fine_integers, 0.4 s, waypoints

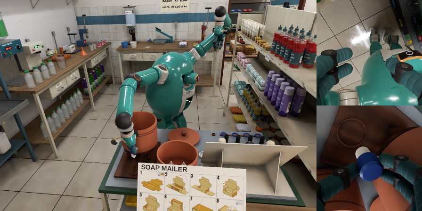R 211 -721 975, -17 30 -94, -85 43 30, 24, tips 0 -21 144, 12 20 147, -12 21 147. L 255 167 1311, 0 0 -100, 0 -100 0, 43, tips 0 31 145, 12 -30 146, -12 -30 146. Base. Camera 833 -1298 1666, -54 70 -47, 80 60 -4
21124,-72137,97510,-15791,26543,5542,2418,0,-2073,14399,1151,1981,14652,-1152,2129,14696,25451,16706,131061,31395,16,37,4317,0,3067,14545,1151,-2960,14642,-1152,-2960,14642,0,0,0

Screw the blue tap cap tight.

20954,-72105,97456,-13666,28051,5703,904,0,-1547,14282,1152,1408,14467,-1151,1327,14435,25407,16699,131071,31410,16,279,4365,0,3145,14606,1151,-3021,14703,-1152,-3021,14703,-3,1,1
